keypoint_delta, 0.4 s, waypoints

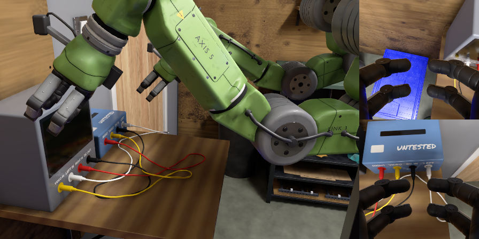R -101 301 931, -63 76 15, 25 0 97, 19, tips 18 -17 130, 18 17 130, -18 17 130, -18 -18 130. L -201 192 460, -60 80 4, 6 -1 100, 19, tips 18 18 131, 18 -18 131, -18 -18 131, -18 18 130. Base. Camera 1324, 0 38 92, 100 -1 0

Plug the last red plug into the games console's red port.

R524417635507506504515506512t500500500i500501500m500500500r500500500 L500500500500500504500500495t500500500i500500500m500500500r500500500 B500500500
